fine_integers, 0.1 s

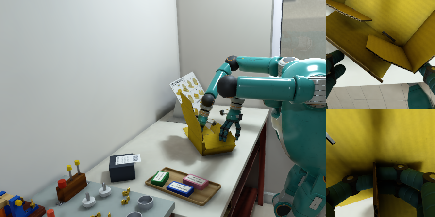R 536 -171 2, 31 8 -95, -3 100 8, 0, tips 0 -14 127, 12 2 126, -12 1 128. L 351 6 83, 19 24 -95, -57 -76 -30, 105, tips 0 63 146, 12 -59 147, -12 -60 147. Base. Camera 394 1382 693, 20 -93 -30, -98 -18 -7
53582,-17099,223,-211,28268,1137,0,0,-1423,12711,1151,168,12583,-1152,107,12846,35127,567,8346,-26990,9064,-1509,10519,0,6265,14558,1152,-5925,14682,-1152,-6005,14705,0,0,0

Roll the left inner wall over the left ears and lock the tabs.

53209,-17443,-1871,-212,28388,1106,0,0,-154,12108,1152,-770,12319,-1152,-838,12292,37631,109,8559,-26231,10237,-1880,10343,0,6235,14564,1152,-5706,14741,-1152,-6040,14699,-7,1,0
